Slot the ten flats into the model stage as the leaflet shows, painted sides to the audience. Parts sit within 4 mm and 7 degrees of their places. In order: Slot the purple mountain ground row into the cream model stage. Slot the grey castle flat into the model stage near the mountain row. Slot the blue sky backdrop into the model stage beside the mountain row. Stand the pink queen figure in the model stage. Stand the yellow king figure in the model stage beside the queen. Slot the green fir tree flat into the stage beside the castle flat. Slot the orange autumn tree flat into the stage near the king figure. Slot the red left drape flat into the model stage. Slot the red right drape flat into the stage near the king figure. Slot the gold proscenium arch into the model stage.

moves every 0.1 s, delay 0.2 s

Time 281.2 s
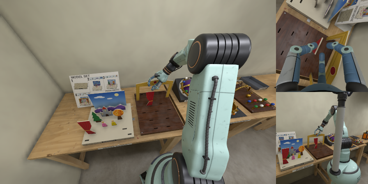C545 R527622382445584493486499599029t500477647i520512647m480511646e550529311

hold
hold
R500500500
hold
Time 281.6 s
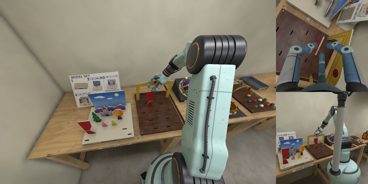C545 R527625382446584493486498599029t500477647i520512647m480511646e550529311

hold
R500510499t500505500i496497500m504498500
R500519499
R500522500t500505500i496497500m504498500
R500521500t500505500i496498500m504498500
R500516500500500499500t500505500i496498500m504498500
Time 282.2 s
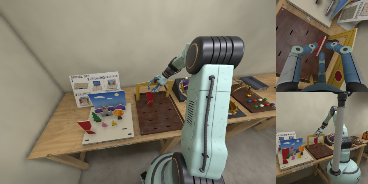C545 R527630382446584493486498599022t500482647i516509647m483510646e550531314

R500510500t500505500i495498500m504498500
R500506500t500505500i495497500m504497500
R500503500t500505500i495497500m504497500
Rt500500499i495497500m502499500
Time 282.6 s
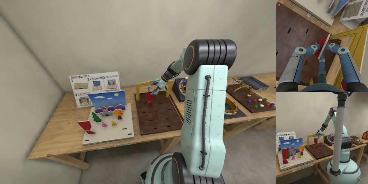C545 R527636382446584493485499599011t500487647i512507647m488507647e550533316

R500501500t500500499i494496499m499500500
Ri494495499
Rt500511495i489492492m511493493
Rt500520490i480487484m522487486
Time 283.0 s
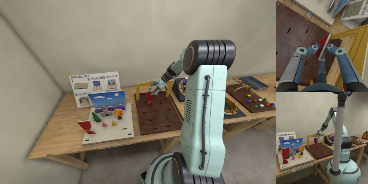C545 R527637382446584493485499599007t500487647i507506648m489507647e550533316

Rt500526485i474483476m527484479
Ri476483477m523485481
Rt500523485i476482477
R500498500
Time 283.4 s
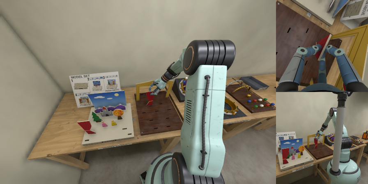C545 R527637382446584493485499599000t500490646i504505646m494505645e550533316

R500489500i477482478
R500479500
R498469497
R494464492
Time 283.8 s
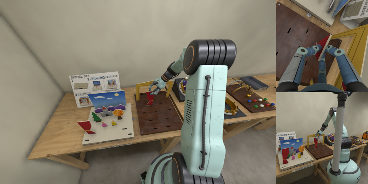C545 R527634382446584493486499599000t500491646i504505646m494505645e550531314

R484469481i477481478m524484480
R475478470
R469487463
R466494460
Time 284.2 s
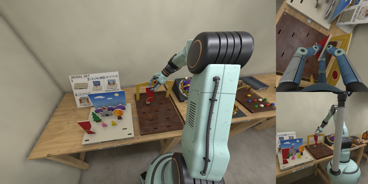C545 R522620375446584494486498599000t500490646i504505646m494505645e546523302

R465499460
R465501461
R464502460
R464502459t500523485i478481478
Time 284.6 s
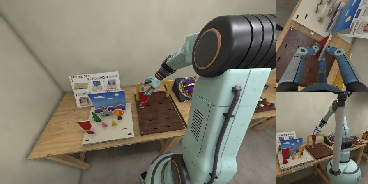C545 R507618358447584494486498599000t500490646i504505646m494505645e541516288

R465502460
R464502459
R465502461
R468502464
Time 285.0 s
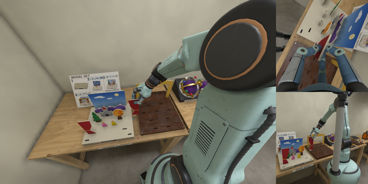C545 R491619340447584494486498599000t500490646i505505646m494505645e539512275

R475505472i478480479
R484509482
R493514492
R498516499
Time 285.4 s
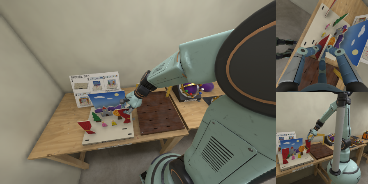C545 R478621326447584494486498599000t500490646i505505646m494505645e538511270

R500512501
R500507500
Ri479480480
R500501500
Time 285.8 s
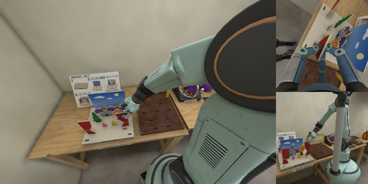C545 R477626325447584493485498599000t500490646i505505646m494505645e537512273

hold
hold
hold
R501501498i480480480m524484479
R501502496
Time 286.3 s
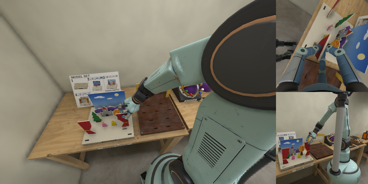C545 R477627325446584493485498599000t500490646i505505646m494505645e536512274

R501504497
R500505499
R500505500i475483477m523485480
R500506499
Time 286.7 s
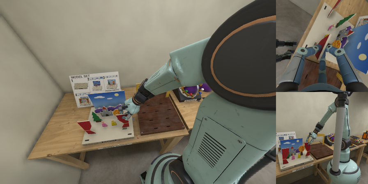C545 R478629324446584494485498599000t500490646i505505646m494505644e536512274

R500508499
R500509500
R499511503499500499500
R497511504498499499500
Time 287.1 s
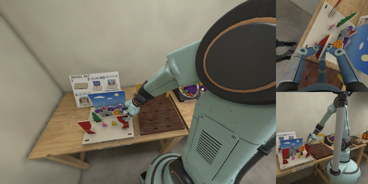C545 R478632323446584493485498599000t500491646i505505646m494505644e535513277

R497508504
R499504503
hold
hold
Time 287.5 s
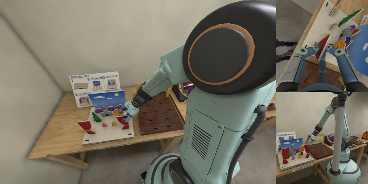C545 R477636325447585491484501599000t500491646i504505646m494505644e533514281

R500500500
hold
Rt500517490i481486484m518488486
Rt500506497i493495495m507496496
R500499500t500499500i501500500m499500500
Rt500497500i502501500m497501500
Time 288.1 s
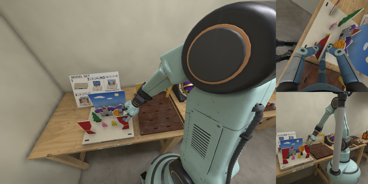C545 R477636325447585491485500599001t500490646i505506646m494506645e533514281

R500497500t500496500i504502500m496502500
R500490500t500488500i512506500m490505501
R501480500i512505500m490504501
R503469502t500494500m492503501
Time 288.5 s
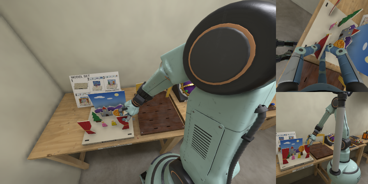C545 R477633325447585491485500599013t500483647i510509646m489508645e534514279

R506464507i505501500
R514470517
R523480528
R529486537
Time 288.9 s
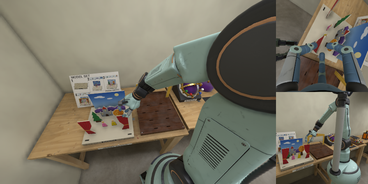C545 R480620329447585492485500599029t500477647i519512646m481511646e538511272

R533490541
R535492541
R535491542
R533491541501500500500
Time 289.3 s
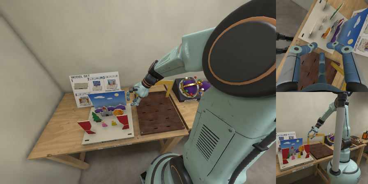C545 R494614346447584491485501599029t500477647i520512646m481511646e539513280

R534492541
R534493541
R533494541
R533495542501501500500
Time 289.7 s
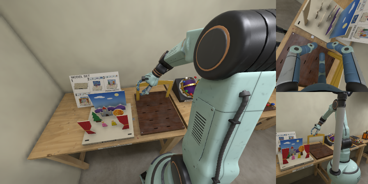C545 R510610364447584491484500599029t500477647i520512646m481511646e542518292

R533495542
R533496542
R533497542501500500500
R533498542
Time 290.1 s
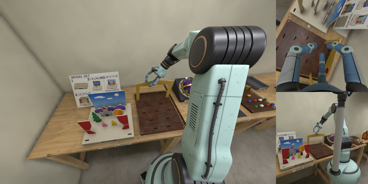C545 R524608383447584492485500599029t500477647i520512646m481511646e548526307

R530499539
R524501531501501501500
R516505522
R508511511
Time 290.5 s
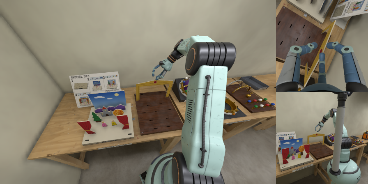C545 R537608399446584493485499599029t500477647i520512646m481511646e555538320

R502515504
R500511500
R500506500
hold
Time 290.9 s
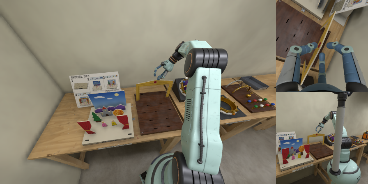C545 R540613403446584493486499599029t500477647i520512646m481511646e557541324

hold
hold
R497490496
R493481492
R485484482
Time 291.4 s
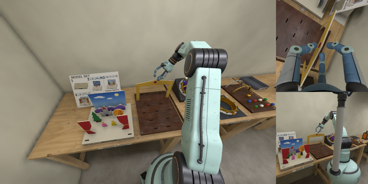C545 R540613402446584493486498599029t500477647i520512646m481511646e556540323

R478493472
R472498464
R468500460
R467501459
